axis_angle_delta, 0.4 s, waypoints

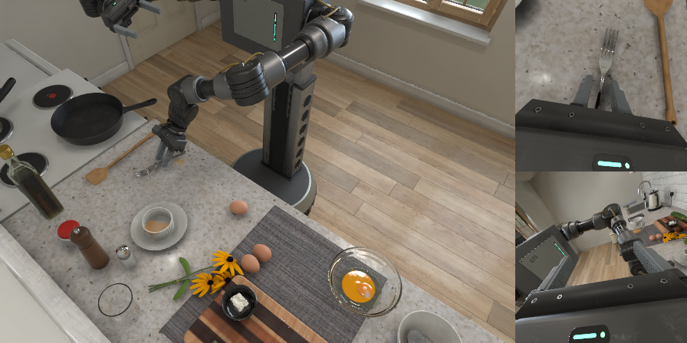R 453 -182 408, -18 98 -7, 97 16 -19, 110. L 618 -36 22, 54 -14 -83, -24 -97 0, 32. Camera 1055 721 959, -50 -38 -77, -62 78 1

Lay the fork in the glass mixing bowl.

right position: 0.0 0.0 0.0
left position: 0.2 0.0 -0.5; rotation: -0.31 -0.91 -0.26 0.1
